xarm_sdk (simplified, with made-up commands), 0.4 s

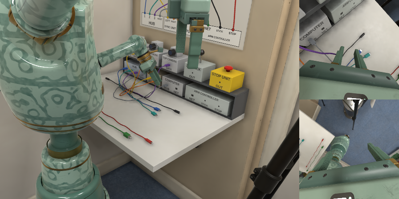R 349 -298 451, 0 0 -100, 0 -100 0, 110. L 392 364 126, 51 -14 -85, -30 -95 -2, 32. Base. Camera 205 -860 611, 11 90 -43, 99 -10 4
right.set_servo_cartesian([348.9, -297.6, 451.3, 179.8, -0.1, 0.0])
right.set_gripper_position(850)
left.set_servo_cartesian([392.4, 364.2, 125.7, -178.3, -32.0, -18.5])
left.set_gripper_position(247)
base.move(0.0, 0.0, 0.0)

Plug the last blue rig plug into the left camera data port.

right.set_servo_cartesian([348.9, -297.7, 451.3, 179.8, -0.1, 0.0])
left.set_servo_cartesian([378.9, 336.0, 89.7, -179.4, -30.9, -35.0])
